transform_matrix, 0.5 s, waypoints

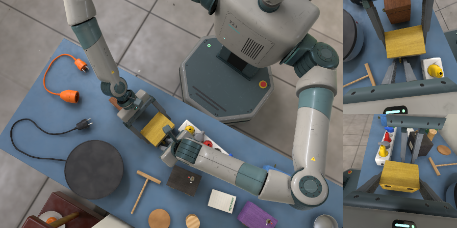R 558 -62 38, 4 71 -70, 100 -6 0, 110. L 586 1 36, 7 -33 -94, -99 5 -9, 25. Base. Camera 639 74 1192, -14 -11 -98, -62 79 0
right matrix: 0.046 0.998 0.043 0.558 0.703 -0.063 0.709 -0.062 0.710 -0.002 -0.704 0.038; gripper: 0.110
left matrix: -0.077 -0.995 0.070 0.586 -0.942 0.050 -0.331 0.001 0.326 -0.092 -0.941 0.036; gripper: 0.025
base: 0.000 0.000 0.000

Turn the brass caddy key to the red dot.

right matrix: 0.048 0.998 0.040 0.557 0.703 -0.062 0.708 -0.062 0.709 -0.005 -0.705 0.036; gripper: 0.100
left matrix: 0.164 -0.760 -0.629 0.586 -0.951 0.048 -0.305 -0.002 0.262 0.649 -0.715 0.038
